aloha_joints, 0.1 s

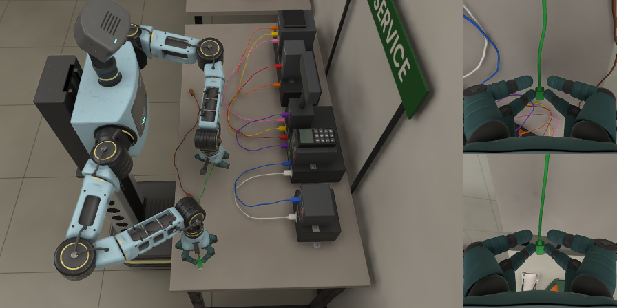R joints 95 107 -111 138 63 -87 25, 295 -424 93, 4 -25 -97, 99 16 0, 17, tips 19 -17 109, 19 17 109, -19 13 129, -19 -14 130. L joints 88 -6 -103 92 84 -91 77, 348 -66 78, 9 23 -97, -93 37 0, 17, tips 19 17 109, 19 -16 109, -19 -14 129, -19 13 130. Torso joints 742. Base. Camera 382 -783 1270, 2 53 -85, 100 -3 1
[1.533, -0.098, -1.806, 1.604, 1.464, -1.585, 1.340, 0.15, 0.019, 0.017, 0.109, 0.019, -0.016, 0.109, -0.019, -0.014, 0.129, -0.019, 0.013, 0.130, 1.665, 1.863, -1.945, 2.417, 1.097, -1.510, 0.442, 0.16, 0.019, -0.017, 0.109, 0.019, 0.017, 0.109, -0.019, 0.013, 0.129, -0.019, -0.014, 0.130, 0.742, 0.000, 0.000, 0.000]

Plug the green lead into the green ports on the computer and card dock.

[1.604, -0.014, -1.779, 1.606, 1.441, -1.560, 0.913, 0.15, 0.019, 0.017, 0.109, 0.019, -0.016, 0.109, -0.019, 0.000, 0.124, -0.019, 0.000, 0.124, 1.769, 1.747, -1.817, 2.457, 1.259, -1.637, 0.280, 0.16, 0.019, -0.017, 0.109, 0.019, 0.017, 0.109, -0.019, 0.000, 0.123, -0.019, 0.000, 0.124, 0.742, 0.000, 0.000, 0.000]
